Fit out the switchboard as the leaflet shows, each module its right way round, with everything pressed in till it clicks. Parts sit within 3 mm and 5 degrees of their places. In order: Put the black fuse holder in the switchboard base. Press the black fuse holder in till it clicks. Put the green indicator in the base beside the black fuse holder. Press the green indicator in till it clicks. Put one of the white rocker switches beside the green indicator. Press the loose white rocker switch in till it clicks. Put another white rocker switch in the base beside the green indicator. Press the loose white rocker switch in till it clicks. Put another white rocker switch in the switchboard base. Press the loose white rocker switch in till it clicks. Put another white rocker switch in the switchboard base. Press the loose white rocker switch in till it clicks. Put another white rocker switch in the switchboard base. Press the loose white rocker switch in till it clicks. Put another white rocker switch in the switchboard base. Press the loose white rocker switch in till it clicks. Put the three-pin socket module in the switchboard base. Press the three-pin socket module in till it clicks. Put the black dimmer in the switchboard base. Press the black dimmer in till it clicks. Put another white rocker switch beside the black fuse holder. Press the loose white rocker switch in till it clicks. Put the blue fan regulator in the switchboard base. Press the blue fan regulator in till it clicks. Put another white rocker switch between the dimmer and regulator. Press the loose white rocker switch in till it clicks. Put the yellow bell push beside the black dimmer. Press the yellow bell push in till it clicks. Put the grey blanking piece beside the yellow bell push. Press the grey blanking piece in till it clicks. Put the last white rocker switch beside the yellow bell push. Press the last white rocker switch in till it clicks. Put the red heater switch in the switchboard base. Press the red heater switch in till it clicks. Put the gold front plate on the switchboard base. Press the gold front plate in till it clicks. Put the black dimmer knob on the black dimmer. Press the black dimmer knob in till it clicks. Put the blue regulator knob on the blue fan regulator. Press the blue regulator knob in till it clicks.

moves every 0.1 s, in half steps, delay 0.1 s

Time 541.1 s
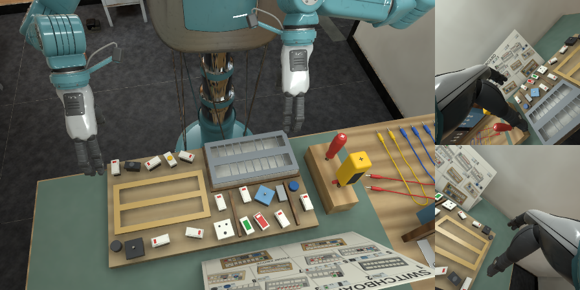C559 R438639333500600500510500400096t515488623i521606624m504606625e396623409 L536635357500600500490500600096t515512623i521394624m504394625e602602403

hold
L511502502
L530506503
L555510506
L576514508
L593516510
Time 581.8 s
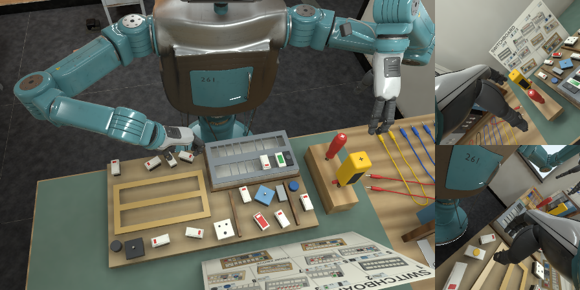C559 R473685355500600499592500539054t515512625i521581625m504582625e390649375 L586644362500600500490500600096t515512623i521394624m504394625e631643414

R402502493501418502500e502502499
R404502495501418504500e503496498
R405500494501420504500e505496496
R408500494502422503500e503494498
R415502494502428503500e498480501
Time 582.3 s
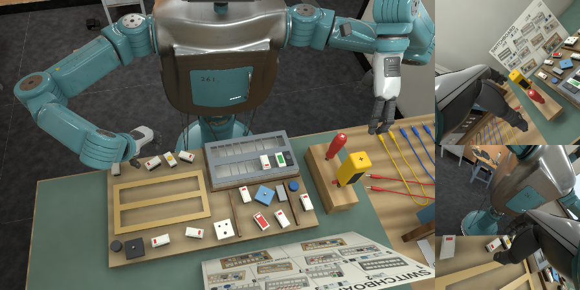C559 R448685354501600499543500590054t515512625i521581625m504582625e390651376 L586644362500600500490500600096t515512623i521394624m504394625e631643414

R421500495500432503500e495448506
R422502493500434503500e492420516
R422506496500436503500e494416519
R440518497500452503500e498444514
R466532498500472503500e502478503
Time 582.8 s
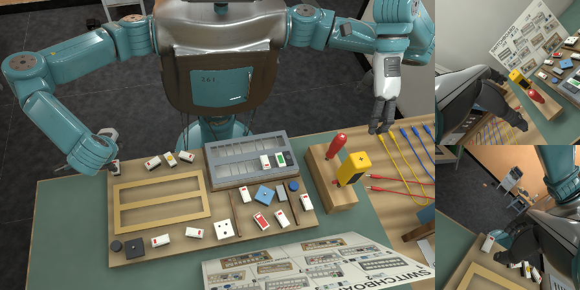C559 R428687353501600500486501599054t515512625i521581625m504582625e388637379 L586644362500600500490500600096t515512623i521394624m504394625e631643414

R488526497e505492496
R496512498501496502500
hold
hold
hold
R500516500
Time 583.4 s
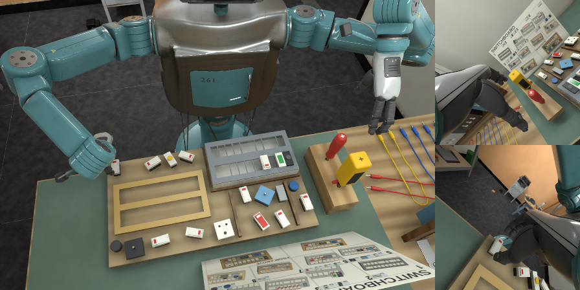C559 R425691352500600500478500597054t515512625i521581625m504582625e388634380 L586644362500600500490500600096t515512623i521394624m504394625e631644414

R500534500
R498542501
R498536501t500504500i500497500m500497500
R500524500t500506500i500495500m500492500
R501512502t500506500i500495500m500495500
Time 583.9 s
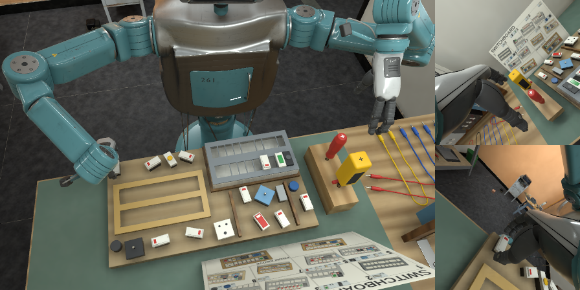C559 R425698353500600500478500597053t515513625i521581625m504582625e388637379 L586644362500600500490500600096t515512623i521394624m504394625e631644414

Rt500505500i500495500m500495500
R500502500t500504499i500496500m500496500
Rt501507499i500496500m500498500
Rt502524494i499486497m500493498
Rt504539486i499475493m501487496
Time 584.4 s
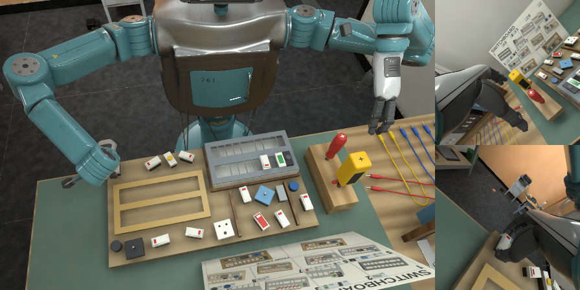C559 R425700353500600500478500597041t515518624i521575625m504575625e388638379 L586644362500600500490500600096t515512623i521394624m504394625e631644414

R500488500t504541484i499473491m501486495
R500466500t504539486i499473492m501485496
R506436501500504500500t503535488i499475493e502468506
R514412499500512500500t502531490i500478494m500487496
R538418501500530500500t502526493i500483496m500490497
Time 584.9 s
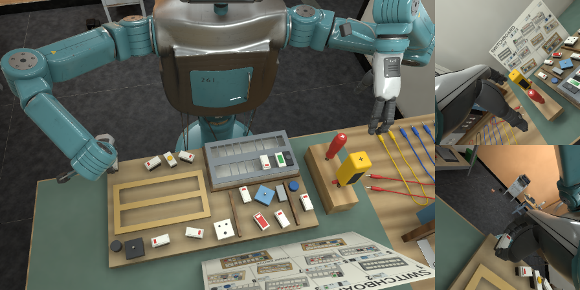C559 R425691353500600500480500598038t515520624i520574625m504574625e388635380 L586644361500600500490500600096t515512623i521394624m504394625e631644414

R568450501500554500500t501519496i500487498m500493498
R591478501500572500500t500514497i500490498m500494498e519484488
R598492501500578500500t500512498i500492499m500495499e516486491
R600498503500578500500t500510498i500494499m500496499e509490496
R600500503502580499500t501514498i500492499m500495499e504492499
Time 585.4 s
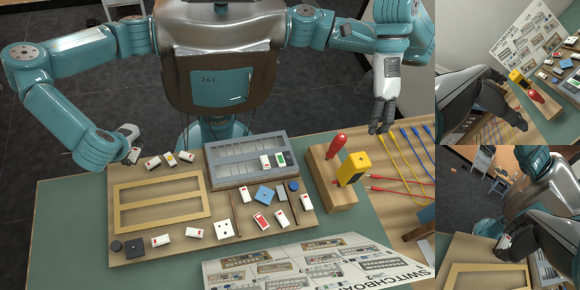C559 R445681353499600500533501594040t515519624i521574625m504574625e392629378 L586644362500600500490500600096t515512623i521394624m504394625e631643414

R600502503500580497500t501520495i499488497m500493498e502488503
R600502503500580497500t502524495i499485497m500492498
R598500504499580498500t502524494m500491498
R600500503499580498500t502524494e512470503
R600502503499578498500e517468500
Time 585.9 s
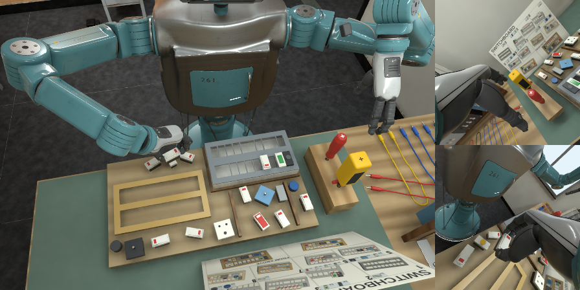C559 R471681353499600500587501550039t515520624i521574625m504574625e394625378 L586644361500600500490500600096t515512623i521394624m504394625e631644414

R600502503498578497500t501523495e528462497
R600502503499578496500t501522495i500486497m501492498e552436499
R602498503499580496500
R599498505499576498500t501520496i500488498m501493498
R591500504499570498500t501519496m500493498
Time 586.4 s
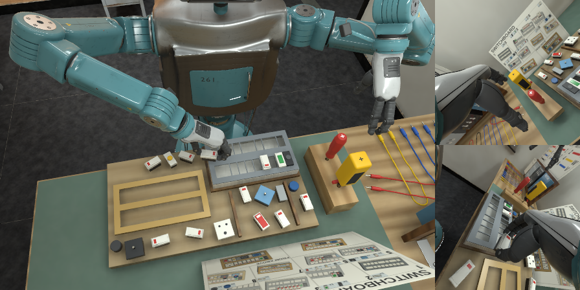C559 R497681354499600501598501481039t515520624i521574625m504574625e407609377 L586644361500600500490500600096t515512623i521394624m504394625e631643414

R580502503499564498500t501518496i499489498e689378585
R561500501499552498500e667416589
R547500502497540500500t501517497e631454577
R538500501497532500500e590480550
R538502501500532500500e557496522
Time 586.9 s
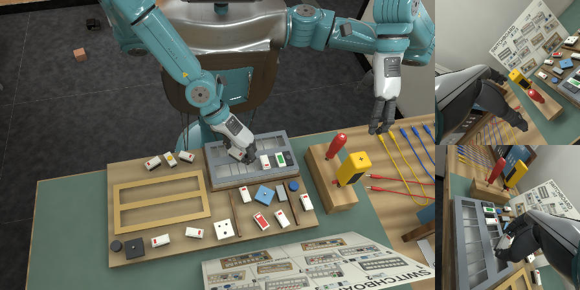C559 R514681354499600500579501438040t515519624i521574625m504574625e447584394 L586644362500600500490500600096t515512623i521394624m504394625e631643414

R547500500499538498500e550504510
R569500498499554498500e562516499
R590498500499568498500t502518496e572532483
R591504501500572500500e576546471
R575512503500560500500e570550470
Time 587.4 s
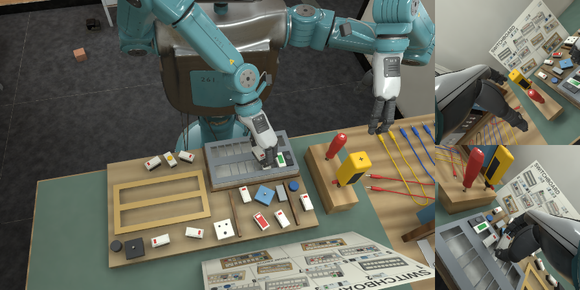C559 R531681354500600500543500410040t515519624i521574625m504574625e463587395 L586644362500600500490500600096t515512623i521394624m504394625e631643414

R545526504499538498500e551544472
R522532503499518498500t501519496i500488497e529532478
Re513518488
R502506499
Rt501521495i500487497
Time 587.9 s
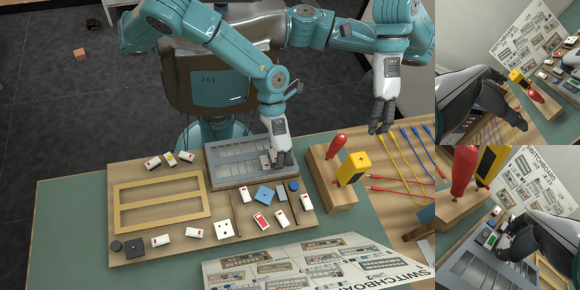C559 R540686355500600500520500402039t515519624i521574625m504574625e475597389 L586644361500600500490500600096t515512623i521394624m504394625e631644414

R498502501500500500500t501522495m500492498
hold
R500500500
R500504500
R500510500e500508490
R500514500e500514483
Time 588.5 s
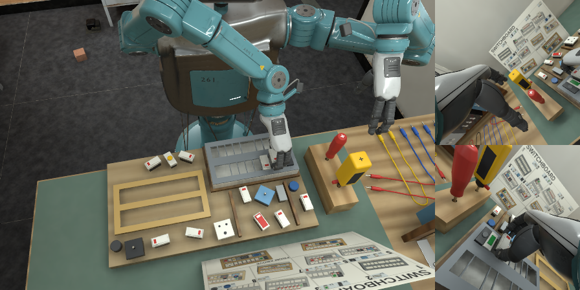C559 R540687355500600500520500402039t515519624i521574625m504574625e475597389 L586644362500600500490500600096t515512623i521394624m504394625e631643414

R500514500e498514481
R498514501e498514484
R500514500e499514486
R500516500e501516484
R500516500e501516484
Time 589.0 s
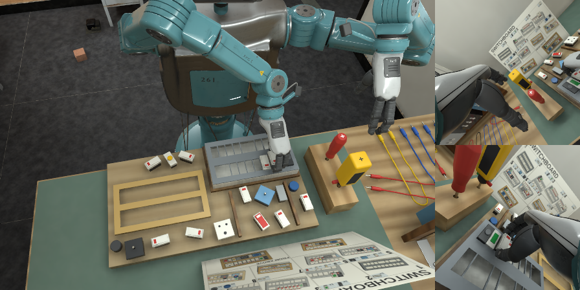C559 R540691355500600500520500402039t515519624i521574625m504574625e475601385 L586644362500600500490500600096t515512623i521394624m504394625e631644414

R498512501e500512487
hold
R500504500
hold
hold
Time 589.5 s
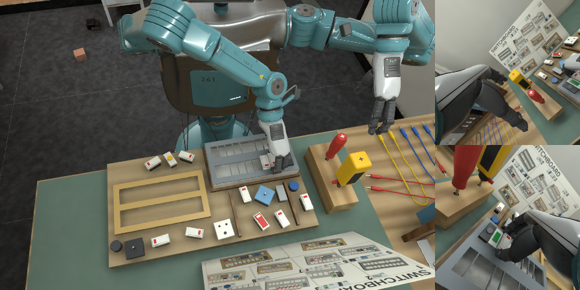C559 R540693355500600500520500402039t515519624i522574625m504574625e474603382 L586644362500600500490500600096t515512623i521394624m504394625e631643414

Rt501514498i499491499m500495499
Rt500503500i500498500m500499500
Rt500499500i500501500m500501500
Rt500499500i500501500m500502500
Rt500499500i500502500m500502500
Rt500498500i500502500m500503500
Rt500496500i500504500m500503500
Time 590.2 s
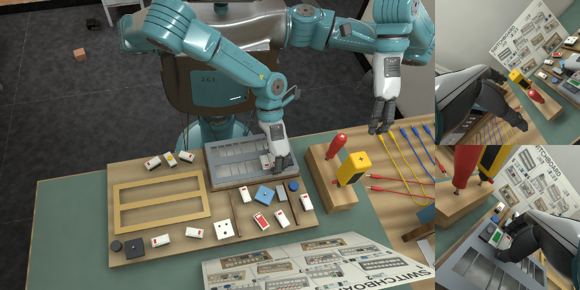C559 R540693355500600500520500402044t515517625i521576625m504576626e474603382 L586644362500600500490500600096t515512623i521394624m504394625e631643414

Ri500503500
Rt500498500i500501500
hold
R500494500t500501500
R500474500e486500491
R500460503e476500485
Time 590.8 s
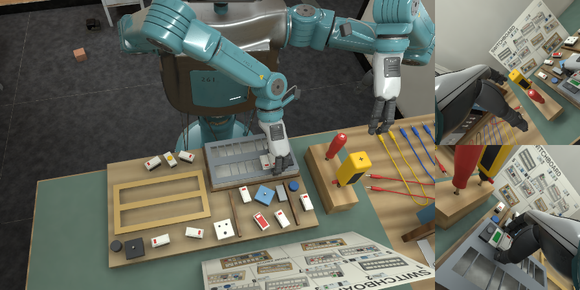C559 R540693355500600500520500402050t515514625i521579625m504579626e474603382 L586644362500600500490500600096t515512623i521394624m504394625e631643414

R498470507e479502486
R495484516e488502491
R494496529e489506488
R494502535e493510488
R495508526e498514487
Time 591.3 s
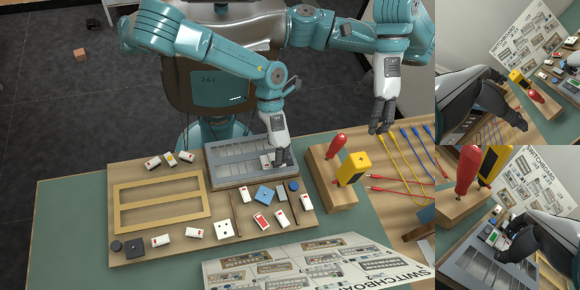C559 R539686358500600500520500402049t515515625i521579625m504579626e469603379 L586644362500600500490500600096t515512623i521394624m504394625e631643414

R496512515e500516487
R499516506e502518486
R500518500e502522483
R500526500e503532478
R500532503i500501500e504538475
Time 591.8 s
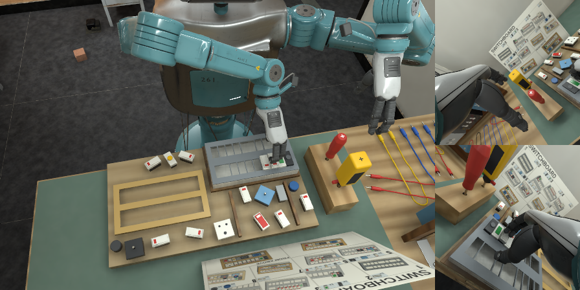C559 R538689362500600500520500402049t515515625i521578625m504579625e469607376 L586644362500600500490500600096t515512623i521394624m504394625e631643414

R500528503m501501500
R498520501m501502501
Ri500503501m501503501
hold
Ri500504501
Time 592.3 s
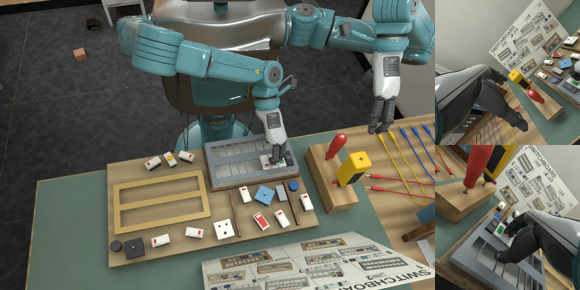C559 R538691362501600498520497402047t515515625i521577625m504577625e469611373 L586644362500600500490500600096t515512623i521394624m504394625e631643414

R498506501m500504502e496512491
R497486500505502504500t500501500i500502501m500502502e486514485
R492470486504518502500t500505499i500496500m500494500e486520481
R483462470503540500500t500505500i500491500m500494500e490526480
R474474459502556499500t500505500i500494500m500493499e496542475
R470490450500566500500t500504500i500494500m500494500e504560472
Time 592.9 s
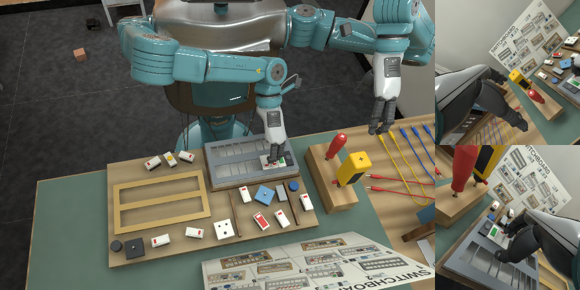C559 R537686360500600499506499400042t515518624i521575626m504575626e467615370 L586644362500600500490500600096t515512623i521394624m504394625e631643414

R468500447501570502500t500504500e515560476
R467504450501572502500t500504500e517544490
R467502450498572501500t500501500i500497500
R467502450498572501500t501508499i500494499m500497499
R468504447498570501500t500502500i500500499m500500499
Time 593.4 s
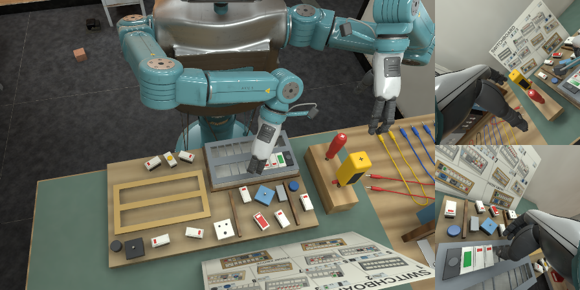C559 R528685347500600500446500416031t515523624i521569626m504569626e470627365 L586644362500600500490500600096t515512623i521394624m504394625e631643414

R468504447500570500500i500502500
R471506452500566500500m500501500
R473510458498558501500e525522506
R483522470498540501500e518518507
R491532484498522501500
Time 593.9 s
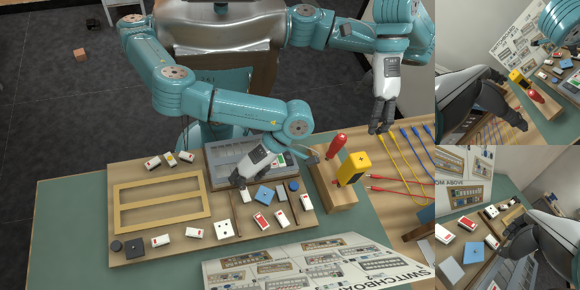C559 R520686334500600501408500461028t515525624i521569625m504569625e475633366 L586644362500600500490500600096t515512623i521394624m504394625e631643414

R496526495
R499512498
hold
hold
R500516500
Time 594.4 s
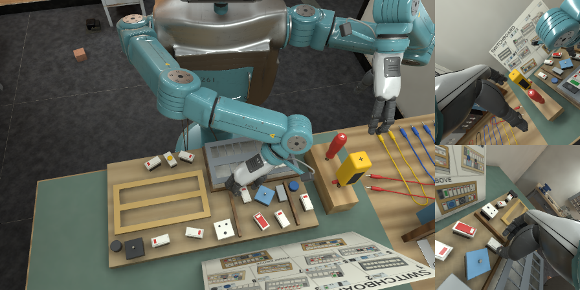C559 R519691332499600500404499471029t515525625i521569625m504569625e477636366 L586644362500600500490500600096t515512623i521394624m504394625e631643414

R500534500e495530494
R500542500e497536492
R500536500t500504500i500497500m500498500
R500524500t500506500i500495500m500496500
R500512500i500495500
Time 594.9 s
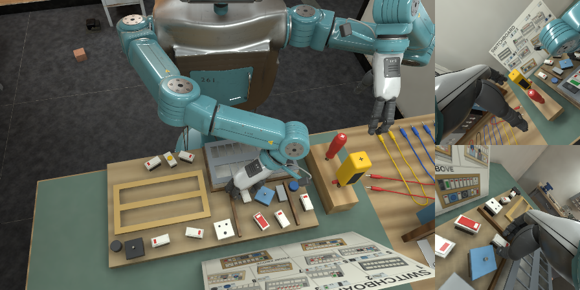C559 R519698332499600500405500470028t515526625i521569625m504568625e477642365 L586644361500600500490500600096t515512623i521394624m504394625e631644414

Rt500505500i500494500m500496500e499510498
Rt500499500m500496501
Rt500507498i500495499m500499500
Rt502523491i499486494m500494497
Rt504536484i499478491m500491495
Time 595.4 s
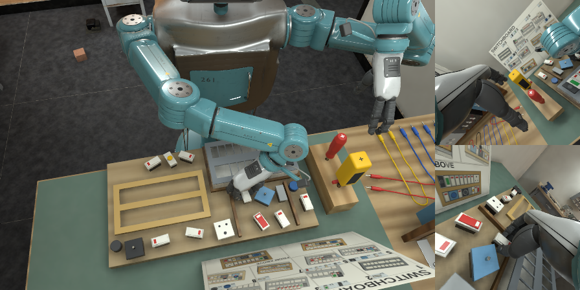C559 R519700332499600500404499470019t515529625i521563626m504564626e477644365 L586644362500600500490500600096t515512623i521394624m504394625e631643414

R500488500t504531487i499481492m500491496
R500466500t504531487i499479492m500490496
R500440500500496500500e496456505
R501416502500490500500t504530487i498480492e498430511
R502418506500474500500t504527489i498482493m501491497e480424510
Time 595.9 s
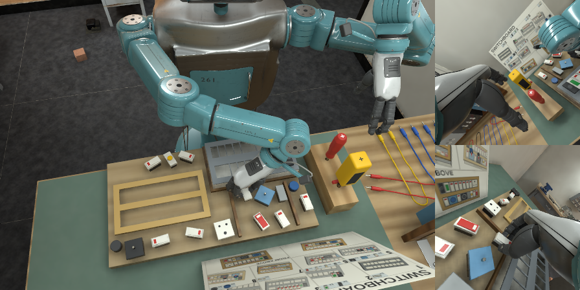C559 R519694332500600500405500469016t515532624i522562625m504564625e476639365 L586644361500600500490500600096t515512623i521394624m504394625e631644414

R501444512502450499500t504525490i499483493m501492497
R502474516502432499500t503524491i500484494m501493497
R502492516500424500500t503523492
R503498518500424500500t503522492i499485495e443494481
R505500516500426500500e438500481
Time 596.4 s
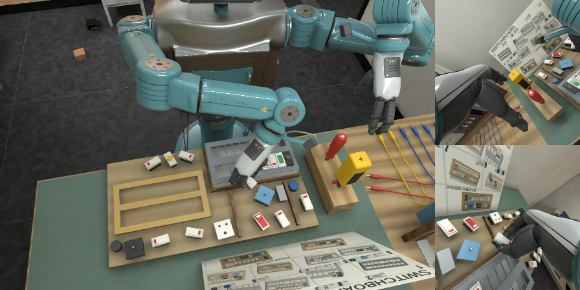C559 R519681335500600500428500430016t515532624i521563625m505564625e466626364 L586644361500600500490500600096t515512623i521394624m504394625e631644414

R504500515502426499500m500494498
R502500516502426499500
R503500518500426500500
R503500518500426500500
R503500518500424500500
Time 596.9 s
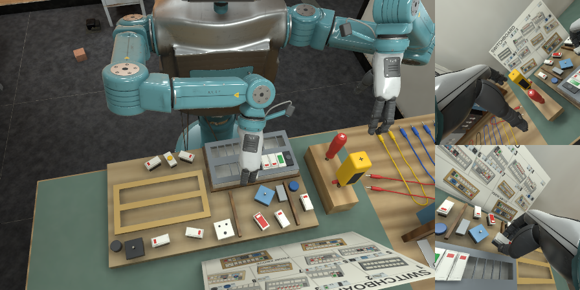C559 R520681339500600500488500401016t515532624i521563625m504564625e450625360 L586644362500600500490500600096t515512623i521394624m504394625e631643414

R502500516502424499500e436510495
R502500516502426499500e443512498
R502500516500426500500e446518498
R505500516500424500500e450526497
R504500515500424500500e456528498
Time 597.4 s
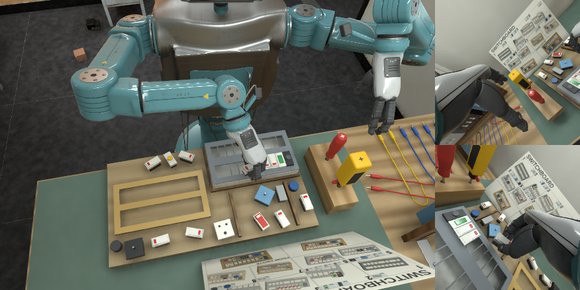C559 R521681344500600500554500416016t515532624i521563625m504564625e434629359 L586644362500600500490500600096t515512623i521394624m504394625e631643414

R502500516502426499500e466530498
R502500516503426500500m500493497e476526498
R502500516500424500500
R505502516500424500500
R504504515500428500500
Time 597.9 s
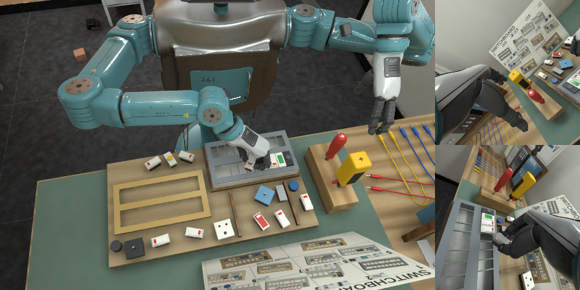C559 R522681348500600500595500468016t515532624i521563625m504564625e427636359 L586644362500600500490500600096t515512623i521394624m504394625e631643414

R502506513500434500500
R501516512500448500500
R500530507500470500500
R500530503500486500500
R500516500
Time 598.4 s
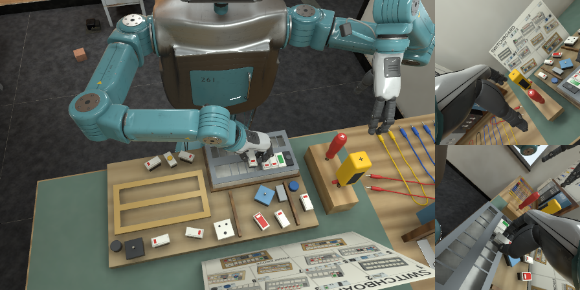C559 R523684351500600500598500517016t515532624i521563625m504564625e430645357 L586644362500600500490500600096t515512623i521394624m504394625e631643414

hold
hold
R500506500502500499500
R498514501
R498516501502500499500
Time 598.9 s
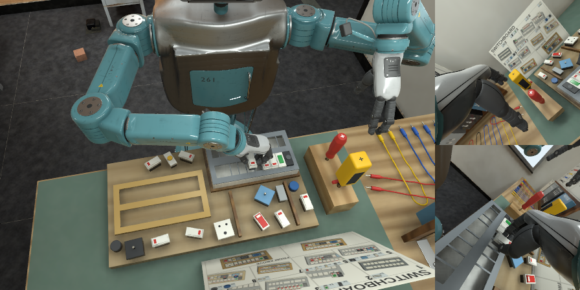C559 R523687351501600501598499520016t515532624i521563625m504564625e430647357 L586644362500600500490500600096t515512623i521394624m504394625e631643414

R500514500
R500514500
R500516500
R500516500e496502501
R500516500
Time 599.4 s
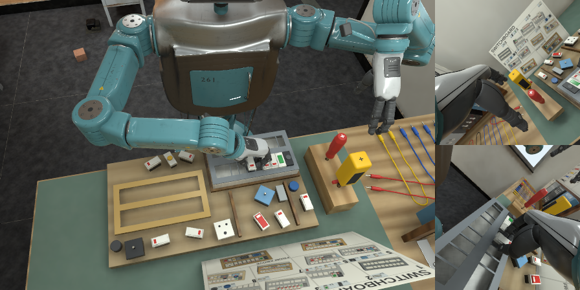C559 R523691351501600502598499520016t515532624i521563625m504564625e429650357 L586644362500600500490500600096t515512623i521394624m504394625e631643414

hold
Rt502523492i500483494m500493497
hold
R500502500
hold
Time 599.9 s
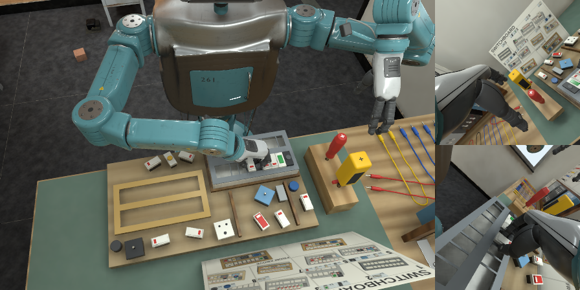C559 R523693351501600501598499520016t515532624i522562625m504563625e429650357 L586644362500600500490500600096t515512623i521394624m504394625e631643414

Rt501512496i499492497m500496498
Rt500501500i499500500m500499500
Rt500499500i500501500m500501500
Rt500499500i500502500m500502500
Rt500499500i500502500m500503500
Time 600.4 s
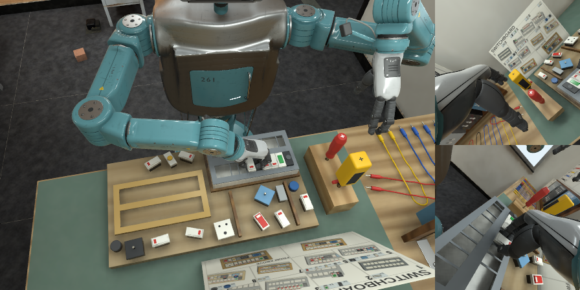C559 R523693351501600501598499520020t515529624i522564626m504565625e429650357 L586644362500600500490500600096t515512623i521394624m504394625e631643414

Rt500498500i500503500m500503500
Rt500497500
Rm500499500
Ri500501500m500499500
Rm500500501
R500488500
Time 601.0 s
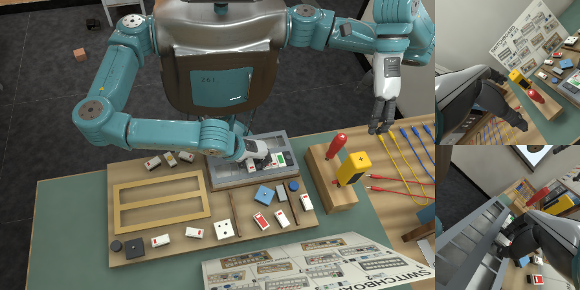C559 R523693351501600501598499520025t515527624i522567626m504567625e429650357 L586644362500600500490500600096t515512623i521394624m504394625e631643414

R500468503498500501500m500501500
R499460506497510502500i499500500
R498472504498526501500
R496486501498548501500
R494496502500572500500
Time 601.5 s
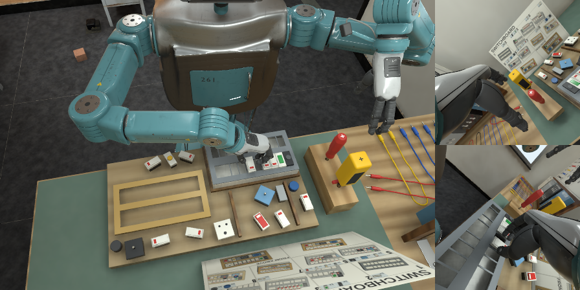C559 R522687352500600500599500512026t515527624i521568626m504568625e428645357 L586644362500600500490500600096t515512623i521394624m504394625e631643414

R495500506500586500500
R494502509500594500500
R498502511500600500500
R501500512500604497500
R505500514499604498500
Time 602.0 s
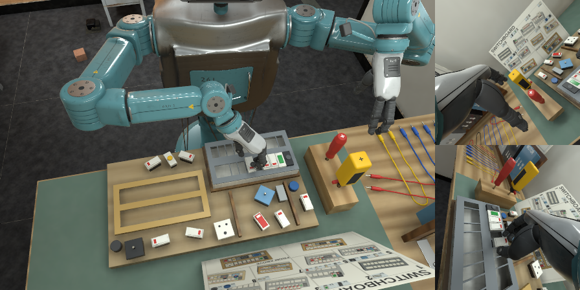C559 R521687354499600500580501440026t515526624i521568626m504568625e429635358 L586644362500600500490500600096t515512623i521394624m504394625e631643414

R507502512500594500500
R507504510500576500500
R505506506500544500500
R502508503
R500512500
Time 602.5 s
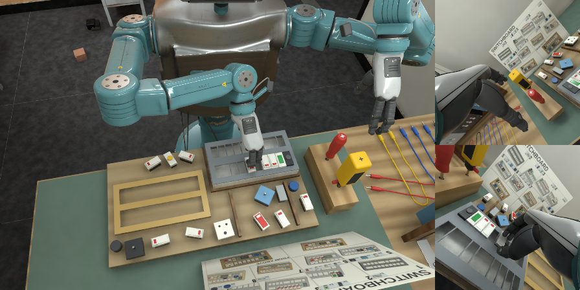C559 R522687356501600500521500402026t515526624i521568626m504568625e447631358 L586644362500600500490500600096t515512623i521394624m504394625e631643414

R500518500
R500526500
R498532501
R497530502m500501501
hold
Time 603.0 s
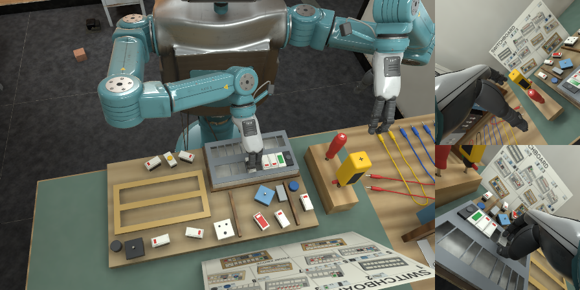C559 R523690356501600498520498402025t515526624i521566625m504566624e448633358 L586644362500600500490500600096t515512623i521394624m504394625e631643414

Ri501503501m500502502
R500520503i501504501
R500520503505500504500i501505501m500503502
R498506504i501505502
R495484504504498502500i501506502m500504502e495484504
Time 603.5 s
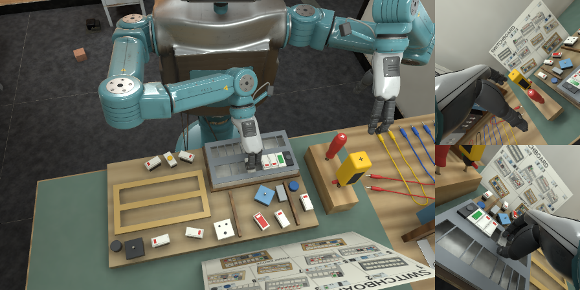C559 R522691356501600498520498402024t515526624i521565624m504566624e448634358 L586644362500600500490500600096t515512623i521394624m504394625e631643414

R474470505503482500500t500494500i501512501m500510502e454480502
R439464509503460500500t500488500i500513500m500513500e401482505
R406476511503442500500t500487500
R390490513500430500500m500506499
R382500513501424502500m500502499
